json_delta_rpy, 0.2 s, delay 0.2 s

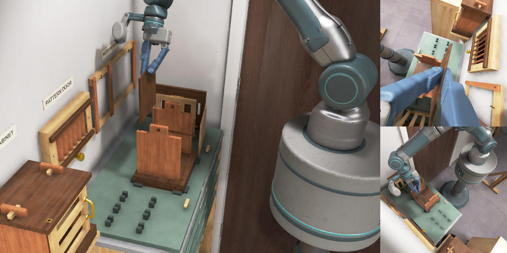R 614 157 397, -20 45 -87, 91 42 0, 4. Base. Camera -259 1067 967, 51 -68 -52, -78 -62 5

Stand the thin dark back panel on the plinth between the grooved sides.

{"arm": {"position": {"x": -0.5, "y": -0.7, "z": -0.4}, "rotation": {"roll": 0.1, "pitch": 0.2, "yaw": 0.0}, "grip": 0.00}}
